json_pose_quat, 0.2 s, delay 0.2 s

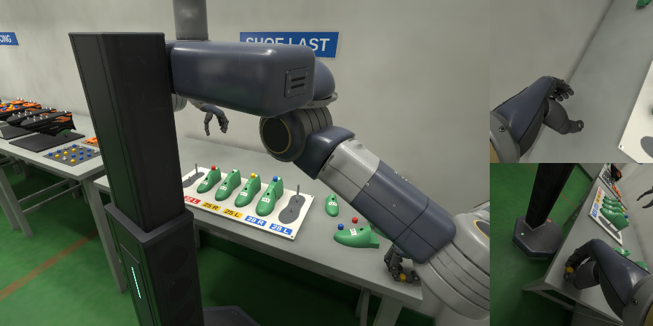R 276 -434 15, 1 0 -100, -25 97 0, 9, tips 15 34 124, 22 58 126, 4 59 126, -13 53 121, -28 55 109. L 421 381 155, 0 0 -100, -94 34 0, 60, tips 15 -9 125, 21 -84 125, 4 -84 125, -12 -85 122, -28 -87 109. Base. Camera -311 -438 545, 67 59 -45, 66 -75 0
{"right": {"position": [0.276, -0.434, 0.015], "rotation": [0.002, -0.126, 0.992, -0.001], "gripper": 0.009, "thumb": [0.015, 0.034, 0.124], "index": [0.022, 0.058, 0.126], "middle": [0.004, 0.059, 0.126], "ring": [-0.013, 0.053, 0.121], "little": [-0.028, 0.055, 0.109]}, "left": {"position": [0.421, 0.381, 0.155], "rotation": [0.000, -0.574, 0.819, 0.001], "gripper": 0.060, "thumb": [0.015, -0.009, 0.125], "index": [0.021, -0.084, 0.125], "middle": [0.004, -0.084, 0.125], "ring": [-0.012, -0.085, 0.122], "little": [-0.028, -0.087, 0.109]}, "base": [0.000, 0.000, 0.000]}

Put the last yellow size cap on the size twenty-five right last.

{"right": {"position": [0.276, -0.434, 0.058], "gripper": 0.000, "thumb": [0.016, 0.045, 0.120], "index": [0.021, 0.051, 0.124], "middle": [0.004, 0.055, 0.124], "ring": [-0.013, 0.052, 0.121]}, "left": {"index": [0.021, -0.085, 0.125], "little": [-0.027, -0.087, 0.109]}}
